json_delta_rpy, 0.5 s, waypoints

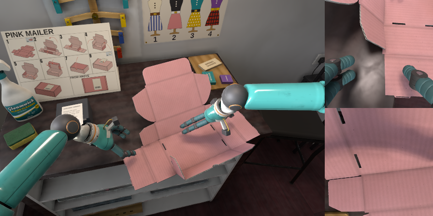R 553 -103 46, 33 5 -94, -12 99 1, 126, tips 0 -102 126, 12 102 129, -12 102 129. L 526 204 47, 13 -63 -76, -98 -22 1, 68, tips 0 43 146, 12 -42 147, -12 -42 147. Base. Camera 139 172 662, 64 -15 -75, -21 -98 1

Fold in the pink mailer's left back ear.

{"right": {"position": {"x": -0.7, "y": -0.1, "z": -38.4}, "thumb": {"thumb_x": 0.0, "thumb_y": 0.6, "thumb_z": -0.2}, "index": {"index_x": 0.0, "index_y": -1.3, "index_z": 0.3}, "middle": {"middle_x": 0.0, "middle_y": -0.3, "middle_z": 0.4}}, "left": {"position": {"x": 0.0, "y": 0.0, "z": -0.3}, "thumb": {"thumb_x": 0.0, "thumb_y": -0.6, "thumb_z": 0.0}, "index": {"index_x": 0.0, "index_y": -0.4, "index_z": 0.0}, "middle": {"middle_x": 0.0, "middle_y": -0.4, "middle_z": 0.0}}, "base": {"forward": -0.1, "left": 0.0, "turn_left": 0.0}}
